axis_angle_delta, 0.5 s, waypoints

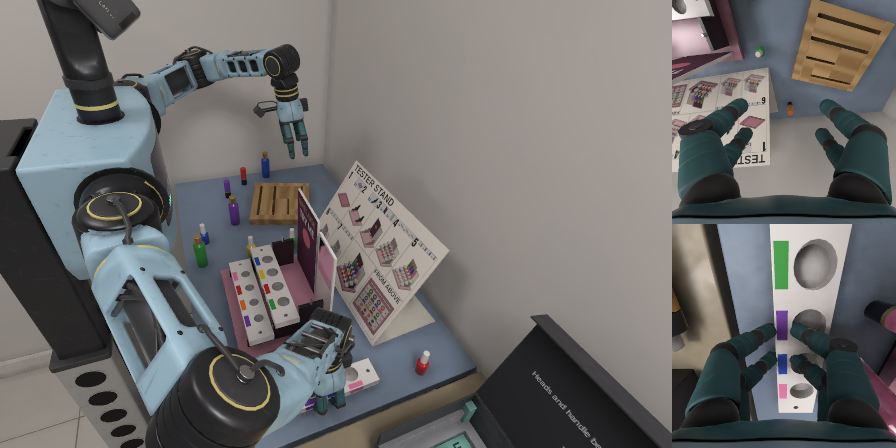R 339 -336 21, 0 0 -100, -1 100 0, 12, tips 18 -14 131, 19 13 131, -19 13 131, -19 -15 131. L 454 219 311, 15 -2 -99, 10 99 0, 74, tips 18 45 131, 19 -45 131, -19 -45 131, -19 46 131. Base. Camera 169 -678 767, 34 71 -61, 92 -38 7

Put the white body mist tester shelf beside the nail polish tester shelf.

right position: 0.3 0.2 3.4; rotation: 0.02 0.03 -1.00 2.8; gripper: 0.0; thumb: 0.0 2.1 -1.1; index: 0.0 -3.2 -1.9; middle: 0.0 -3.1 -1.9; ring: 0.0 3.2 -1.9
left position: 0.0 0.0 0.0; gripper: 7.4; thumb: 0.0 0.0 0.0; index: 0.0 0.0 0.0; middle: 0.0 0.0 0.0; ring: 0.0 0.0 0.0
base: 0.0 0.0 0.0
